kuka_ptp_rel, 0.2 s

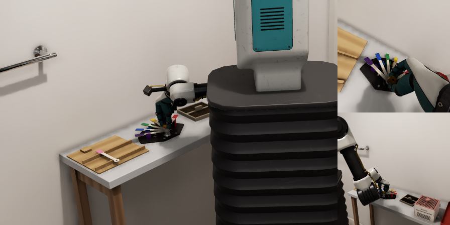R joints -16 20 105 -16 -74 72, 322 -414 49, 0 0 -100, 49 -87 0, 16, tips 12 30 124, 24 60 125, 6 62 126, -9 40 61, -21 39 55. Torso joints 445. Base. Camera 81 1389 840, 12 -92 -38, -99 -9 -9

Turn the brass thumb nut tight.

PTP_REL {A1 6.38, A2 -3.82, A3 -5.12, A4 -4.75, A5 -11.14, A6 12.45}
GRIP(0.1)
SET_thumb({thumb_x 0.5, thumb_y 1.7, thumb_z -0.5})
SET_index({index_x 0.1, index_y -1.0, index_z -0.3})
SET_ring({ring_x -0.4, ring_y -0.1, ring_z -1.6})
SET_little({little_x -0.5, little_y -0.1, little_z -1.7})
